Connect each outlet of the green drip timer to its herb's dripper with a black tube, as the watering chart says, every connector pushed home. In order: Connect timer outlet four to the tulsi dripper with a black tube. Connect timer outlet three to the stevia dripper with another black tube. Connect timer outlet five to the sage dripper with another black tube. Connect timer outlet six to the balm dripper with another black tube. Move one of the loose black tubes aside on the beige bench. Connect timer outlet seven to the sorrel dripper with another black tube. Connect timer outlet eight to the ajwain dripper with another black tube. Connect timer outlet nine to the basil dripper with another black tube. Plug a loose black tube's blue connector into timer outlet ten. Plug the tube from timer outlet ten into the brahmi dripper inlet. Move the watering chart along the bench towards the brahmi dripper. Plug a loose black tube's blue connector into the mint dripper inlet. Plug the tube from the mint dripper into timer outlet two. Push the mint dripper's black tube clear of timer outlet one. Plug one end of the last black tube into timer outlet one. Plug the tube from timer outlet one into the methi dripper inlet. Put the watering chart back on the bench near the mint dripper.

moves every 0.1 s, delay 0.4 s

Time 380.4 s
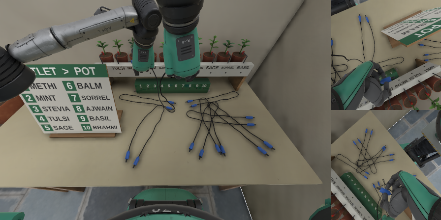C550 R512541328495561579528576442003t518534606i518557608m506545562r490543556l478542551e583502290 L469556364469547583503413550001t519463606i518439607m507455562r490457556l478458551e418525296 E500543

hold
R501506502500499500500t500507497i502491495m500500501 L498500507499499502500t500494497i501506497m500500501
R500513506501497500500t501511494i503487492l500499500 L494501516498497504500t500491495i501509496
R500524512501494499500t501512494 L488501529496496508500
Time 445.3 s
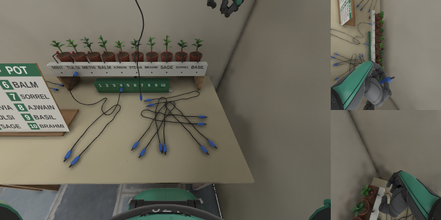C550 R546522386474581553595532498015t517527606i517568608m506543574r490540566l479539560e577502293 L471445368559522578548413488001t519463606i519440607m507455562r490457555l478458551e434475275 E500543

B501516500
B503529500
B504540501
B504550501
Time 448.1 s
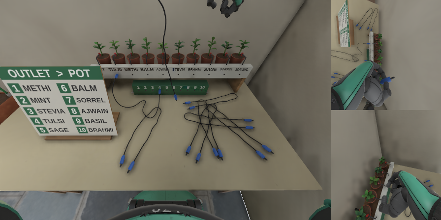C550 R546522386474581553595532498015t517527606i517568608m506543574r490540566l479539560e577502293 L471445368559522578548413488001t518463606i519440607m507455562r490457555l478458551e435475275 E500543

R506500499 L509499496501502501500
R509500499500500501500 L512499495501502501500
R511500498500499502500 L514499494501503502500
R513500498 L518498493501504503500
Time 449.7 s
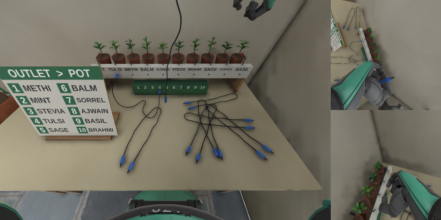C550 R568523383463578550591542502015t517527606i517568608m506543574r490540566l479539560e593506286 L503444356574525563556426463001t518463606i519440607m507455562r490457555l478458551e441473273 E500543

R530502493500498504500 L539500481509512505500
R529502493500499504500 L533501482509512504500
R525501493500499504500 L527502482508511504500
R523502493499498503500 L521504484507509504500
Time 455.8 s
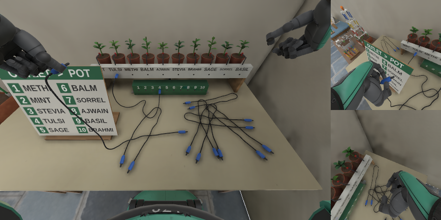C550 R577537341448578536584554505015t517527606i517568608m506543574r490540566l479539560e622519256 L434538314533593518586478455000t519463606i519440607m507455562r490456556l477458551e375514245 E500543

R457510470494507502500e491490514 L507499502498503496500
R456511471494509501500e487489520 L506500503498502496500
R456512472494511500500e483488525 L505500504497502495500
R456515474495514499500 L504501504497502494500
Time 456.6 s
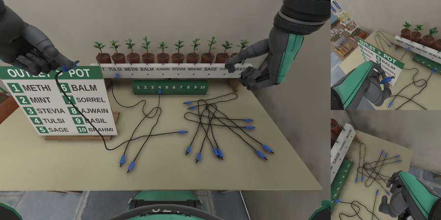C550 R542544315448580532579558483015t517527606i517568608m506543574r490540566l479539560e616514266 L441537315545589511581465452000t519463606i519440607m507455562r490456556l477458551e376513247 E500543

R473518492497518495500 L500502504497502496500
R476519494496518495500 L499502504497502496500
R478520496496518495500e467496519 L499502503498501496500
R481521498497517494500 L499503503498501496500
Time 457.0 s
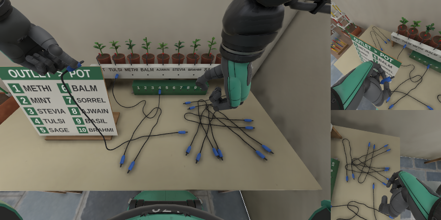C550 R526552307461583540575554460015t517527606i517568608m506543574r490540566l479539560e603510280 L442538317552585505576457451000t519463606i519440607m507455562r490456556l477458551e376514248 E500543

R483521500497517494500 L499503502498501497500
R485522502496517494500 L498503502498501497500
R487523503496517493500 L498503502498501497500
R489525504496517492500 L498503501497501497500
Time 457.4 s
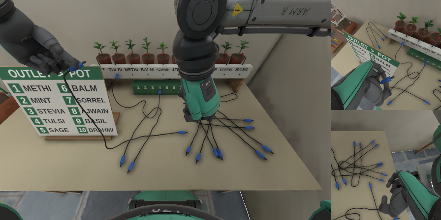C550 R516560305479587544565546440015t517527606i517568608m506543574r490540566l479539560e588507289 L442539318557582500572450451000t519463606i519440607m507455562r490456556l477458551e376515248 E500543

R490527506495516492500 L498503500498501498500
R492528508495516493500 L498503500498501498500
R494529509495516492500 L498504499498501498500
R496531509494515492500 L498504498498501498500
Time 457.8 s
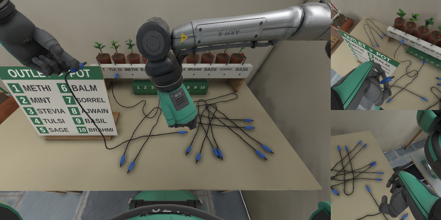C550 R510569305499591542552537423015t517527606i517568608m506543574r490540566l479539560e576509295 L441540319561579497569446451000t519463606i519440607m507455562r490456556l477458551e376516248 E500543

R497533511493515491500 L497504497
R500535513493514491500 L497504497499500498500
R502538514493513491500 L497504496498500498500
R503540514493513491500 L498504495
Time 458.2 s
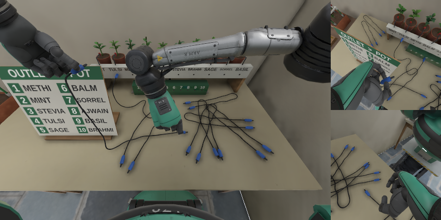C550 R508581308520592533535525410015t517527606i517568608m506543574r490540566l479539560e565516299 L441541319563577493566442452000t519463606i519440607m507455562r490456556l477458551e375517247 E500543

R504539515492512491500 L498504494
R505531512494508493500 L499503495499500500500
R504521508496504495500 L499502496
R503511504
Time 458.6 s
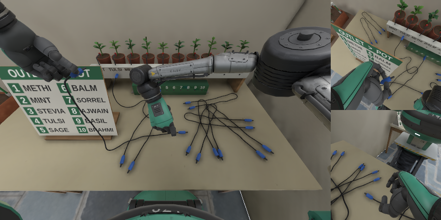C550 R508596312538591517518511402015t517527606i517568608m506543574r490540566l479539560e556527301 L440543317565575492564439453000t519463606i519440607m507455562r490456556l477458551e374518245 E500543

hold
R500500500501500500500
R500499500
R501500500
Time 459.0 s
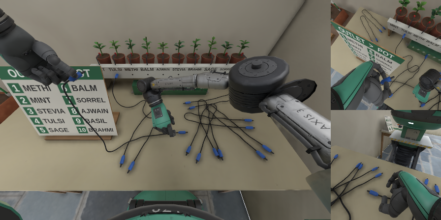C550 R510610316550587503505500400015t517527606i517568608m506543574r490540566l479539560e547538300 L439545315566575491564438454000t519463606i519440607m507455562r490456556l477458551e374520244 E500543

R509506499
R518513499
R523516498
R521516498500500501500
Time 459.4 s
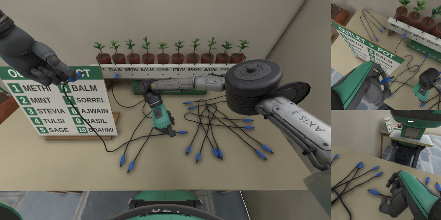C550 R510611316550586503505500400015t517527606i517568608m506543574r490540566l479539560e546539300 L439545315565575491564438454000t519463606i519440607m507455562r490456556l477458551e374520244 E500543

R513515498
R505514499
R501510500
R500507500
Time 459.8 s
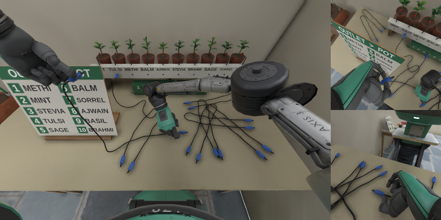C550 R517615316550586503505500400015t517527606i517568608m506543574r490540566l479539560e551540301 L439545315565575491564438454000t519463606i519440607m507455562r490456556l477458551e374520244 E500543

hold
R500501500
hold
hold
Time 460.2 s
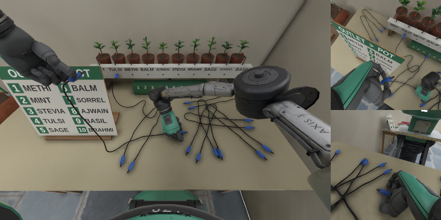C550 R520621316550587503505500400015t517527606i517568608m506543574r490540566l479539560e553542300 L439545315565575491564438454000t519463606i519440607m507455562r490456556l477458551e374520244 E500543

Ri500499500
hold
hold
Rt500502500i500498500 Lt502493497i501509495m500500501
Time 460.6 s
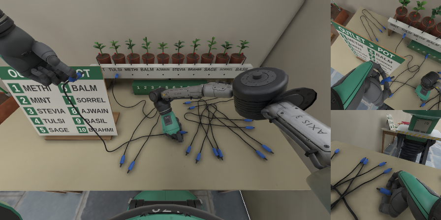C550 R520622316550587503505500400015t517527606i517568608m506543574r490540566l479539560e552543300 L439545315565575491564438454000t519463606i519440607m507455562r490456556l477458551e374520244 E500543

Rt500505500i500495500 Lt501494497i500508495
R500500500 Lt501495498i500507496
Ri500495500 Li501506497
Ri500495500 Li501505498
Rt500501500i500495500 Lt500495498
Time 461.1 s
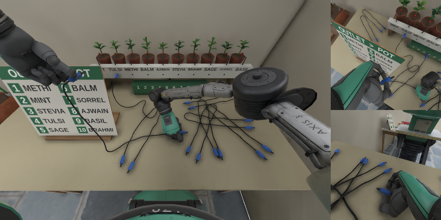C550 R520622316550587503505500400013t517527606i517567608m506543574r490540566l479539560e553543300 L439545315565575491564438454001t519463606i519440607m507455562r490456556l477458551e374520244 E500543

Rt500502500i500495500
Rt500503500i500495500
Rt500500499i500498499
Rt501506497i501494497m500500498r500500498l500500499
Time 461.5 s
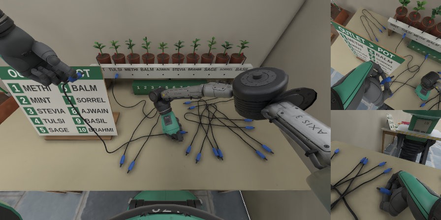C550 R520622316550587503505500400006t517532606i518561608m506543574r490540566l479539560e553543300 L439545315565575491564438454001t519464606i518440607m507455562r490456556l477458551e374520244 E500543

Rt501511495i502490494m500500497r500500497l500500497 Li501504498
Rt501508497i501493496m500500497l501500497
Rt501505498i501494497m500500497r500500497
Rm500500497r500500497l501501497
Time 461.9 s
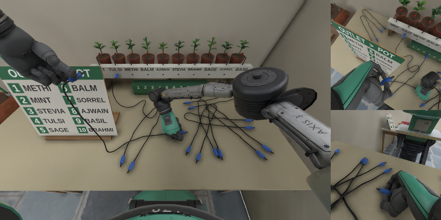C550 R520622316550587503505500400004t517532606i518558608m506543574r490540566l479539560e553543300 L439545315565575491564438454001t519464607i518440607m507455562r490456556l477458551e374520244 E500543

Rm500500497
Rm500500497r500500497
R500499500m500500497r500501497l500500498
hold
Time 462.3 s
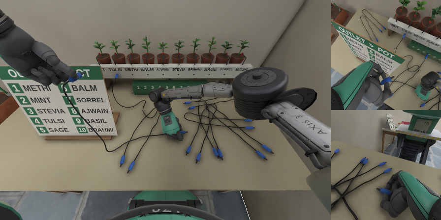C550 R520622316550587503505500400002t517534606i518557608m506543570r490540562l479539556e553543300 L439545315565575491564438454002t519464607i519440607m507455562r490456556l477458551e374520244 E500543

Rm500500497r500501497l500500498
hold
hold
R500498500m500501499r499501499l500501499
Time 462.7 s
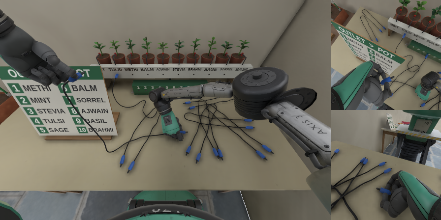C550 R520622316550587503505500400002t518534606i518557608m506543566r490541559l479540553e553543300 L439545315565575491564438454002t519464607i519440607m507455562r490456556l477458551e374520244 E500543

R500495500
R500489500
R500484500 L502501499
R500481501501499501500 L510504497501500500500
R499479502503498503500 L519509495502499500500
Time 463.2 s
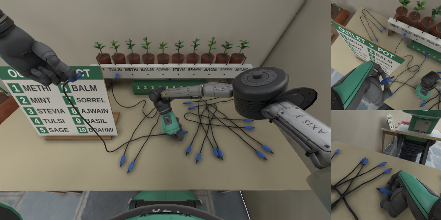C550 R520621316550587503505500400002t518534606i518557608m506544563r490542556l479540551e553543300 L439545315565575491564438454002t519464607i519440607m507455562r490456556l477458551e374520244 E500543

R499473505505497505500 L528514495502497500500
R500467508506495506500 L535517496503495501500
R501464511507491507500e515470499 L540519500504492502500e509487521
R502463514508488508500 L541521504505490503500t500495497e513483528
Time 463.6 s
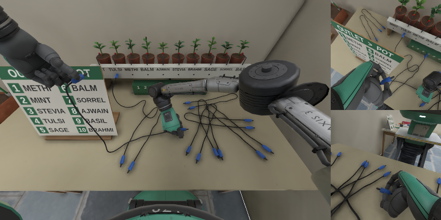C550 R520615316549587505507502400003t518534606i518557608m506544563r490542556l478541551e555539301 L442546315566575491564439454002t519464607i519440607m507455562r490456556l477458551e374520244 E500543

R504466516508487509500 L537521509505489503500t501493497i501506497e517482532
R506471517507486509500 L533520513505489503500t501492496i501507496
R507474518506485508500 L528519518506488503500t501491495i501508495
R507477518506484507500 L524520522506488504500t501490494i502509495
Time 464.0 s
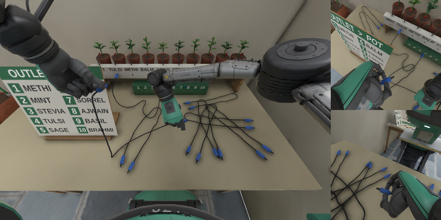C550 R519601321539590518516512402003t518534606i518557608m506544563r490542556l478541551e561529301 L456554315564577501569442457001t519464607i519440607m507455562r490456556l477458551e376517250 E500543

R508480519506483506500 L520522525505488505500t501489494i502510495
R510482521505483506500 L517523528505487505500
R511483522504483505500 L514527531504487505500
R511483523504484505500 L513530534504487505500e537501532
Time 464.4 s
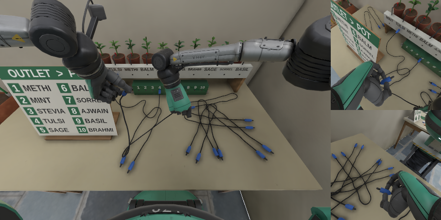C550 R521589329522592533533525409003t518534606i518557608m506544563r490542556l478541551e569519299 L469563321559579517578449465001t519463606i518440607m507455562r490456556l477458551e384510264 E500543

R511484523504485504500 L510533535504487505500e536504529
R512485523503486503500 L508534535503488505500
R511485522503487501500 L506536534502490504500
R510487521502489500500 L504539532502491504500
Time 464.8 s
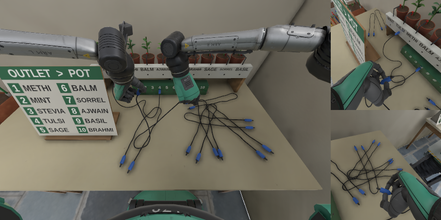C550 R524581338504591542552534422003t518534606i518557608m506544563r490542556l478541551e575515297 L476573334549582531587457477000t519463606i519440607m507455562r490456556l477458551e398508279 E500543

R509487520502491499500 L503541531502492503500
R510486520502493499500 L502541529501494503500
R509486518502495498500 L501542527500495502500
R508487516502496497500 L501540524500495502500
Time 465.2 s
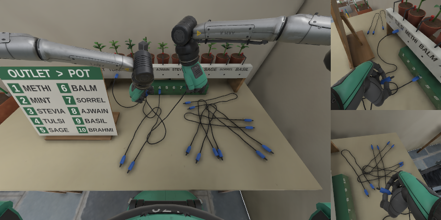C550 R528575348492589545565539435003t518534606i518557608m506544563r490542556l478541551e580512295 L479588349538583541592463490000t519463606i519440607m507455562r490456556l477458551e412512291 E500543

R505490512501497498500 L501532518
R503493508501498498500 L499521512500498501500
R501496503 L498510506
Lt500491495i501509495
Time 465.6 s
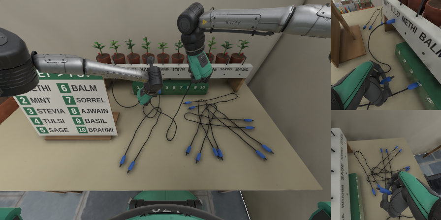C550 R532570356490588546572538442003t518534606i518557608m506544563r490542556l478541551e580511294 L480606361531584544594466498000t519463606i519440607m507455562r490456556l477458551e424522297 E500543

L499500500t500495497i501506497
Lt500496498i501504498
Li501504498
hold
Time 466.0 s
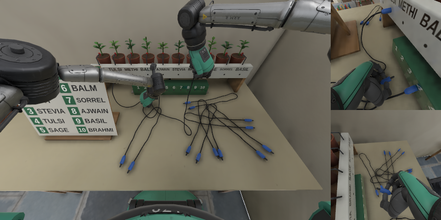C550 R534567359491588546574537444003t518534606i518557608m506544563r490542556l478541551e579510294 L481614365529585545595468500000t519463606i519440607m507455562r490456556l477458551e430529299 E500543

hold
L499499500
hold
hold
